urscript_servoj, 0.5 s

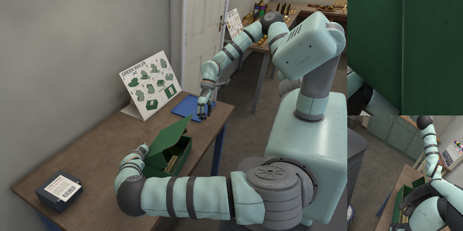R joints 132 76 -144 119 -24 43 96, 369 -193 224, -24 7 -97, 20 98 2, 22, tips 13 22 104, 18 57 105, 3 57 105. L joints 77 37 -98 73 42 15 -12, 600 5 66, 64 -31 -70, 15 95 -28, 22, tips 13 -22 104, 18 -56 106, 4 -57 105. Torso joints 255. Base. Camera 105 578 804, 39 -71 -58, -88 -48 0
servoj([2.3031, 1.3229, -2.5146, 2.0789, -0.4107, 0.7438, 1.6676]) # right
rq_move(185) # right
set_thumb([0.013, 0.022, 0.104]) # right
set_index([0.018, 0.057, 0.105]) # right
set_middle([0.003, 0.057, 0.105]) # right
servoj([1.3445, 0.6470, -1.7041, 1.2681, 0.7256, 0.2595, -0.2114]) # left
rq_move(184) # left
set_thumb([0.013, -0.022, 0.104]) # left
set_index([0.018, -0.056, 0.106]) # left
set_middle([0.004, -0.057, 0.105]) # left
set_torso([0.255])
set_base([0.000, 0.000, 0.0000])

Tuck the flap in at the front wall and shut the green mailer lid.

servoj([2.1201, 1.0341, -2.2035, 1.9934, -0.3233, 0.7490, 2.0357]) # right
rq_move(184) # right
set_index([0.017, 0.057, 0.105]) # right
set_middle([0.003, 0.056, 0.105]) # right
servoj([1.3430, 0.6495, -1.7003, 1.2719, 0.7261, 0.2573, -0.2144]) # left
rq_move(186) # left
set_middle([0.004, -0.056, 0.105]) # left
set_base([0.000, 0.000, -0.0001])
